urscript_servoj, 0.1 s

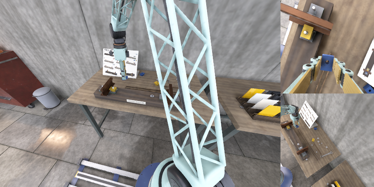R joints -6 30 96 -1 55 114, 798 70 160, 1 -1 -100, 95 -31 1, 39. Torso joints 10. Base. Head -20 42. Camera 59 182 597, 70 -25 -66, -34 -94 0
servoj([-0.0974, 0.5153, 1.6684, -0.0181, 0.9540, 1.9935])
rq_move(198)
set_torso([0.010])
set_base([0.000, 0.000, 0.0000])
set_head([-0.3440, 0.7273])

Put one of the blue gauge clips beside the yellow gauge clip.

servoj([-0.1679, 0.5050, 1.6310, -0.0034, 1.0063, 2.1173])
rq_move(212)
set_base([0.000, 0.000, -0.0001])
